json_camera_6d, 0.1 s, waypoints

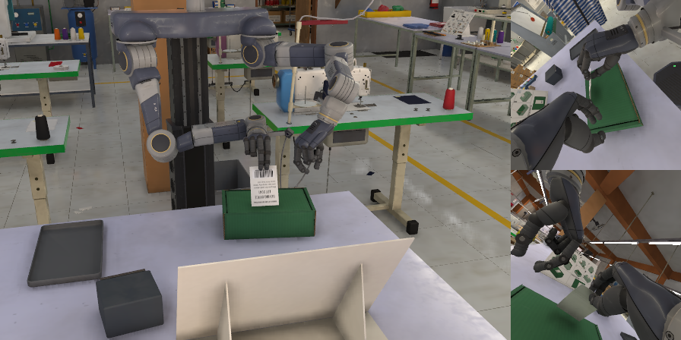R 23 -8 1548, 2 88 -48, 2 -48 -88, 0, tips 16 43 123, 23 55 125, 6 54 124, -10 43 56, -22 42 51. L 157 -9 1557, 13 90 41, 92 -27 30, 20, tips 15 -29 124, 23 -64 125, 6 -64 125, -10 -40 66, -21 -39 60. Base. Camera 732, 0 -93 -36
{"right": {"position": [0.023, -0.008, 1.548], "rotation": [1.000, -0.006, 0.024, 0.018, -0.477, -0.879], "gripper": 0.000, "thumb": [0.016, 0.043, 0.123], "index": [0.023, 0.055, 0.125], "middle": [0.006, 0.054, 0.124], "ring": [-0.010, 0.043, 0.056], "little": [-0.022, 0.042, 0.051]}, "left": {"position": [0.157, -0.009, 1.557], "rotation": [-0.381, -0.333, 0.863, 0.916, -0.265, 0.302], "gripper": 0.020, "thumb": [0.015, -0.029, 0.124], "index": [0.023, -0.064, 0.125], "middle": [0.006, -0.064, 0.125], "ring": [-0.010, -0.040, 0.066], "little": [-0.021, -0.039, 0.060]}, "base": [0.000, 0.000, 0.000]}

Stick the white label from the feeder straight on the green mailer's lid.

{"right": {"position": [0.023, 0.013, 1.577], "rotation": [1.000, -0.012, 0.028, 0.019, -0.480, -0.877], "gripper": 0.000, "thumb": [0.017, 0.051, 0.120], "index": [0.023, 0.051, 0.123], "middle": [0.006, 0.050, 0.122], "ring": [-0.010, 0.043, 0.056], "little": [-0.021, 0.041, 0.052]}, "left": {"position": [0.099, 0.014, 1.541], "rotation": [-0.392, -0.333, 0.858, 0.912, -0.264, 0.314], "gripper": 0.020, "thumb": [0.015, -0.029, 0.124], "index": [0.023, -0.064, 0.125], "middle": [0.007, -0.065, 0.125], "ring": [-0.010, -0.040, 0.066], "little": [-0.020, -0.039, 0.059]}, "base": [0.000, 0.001, 0.000]}
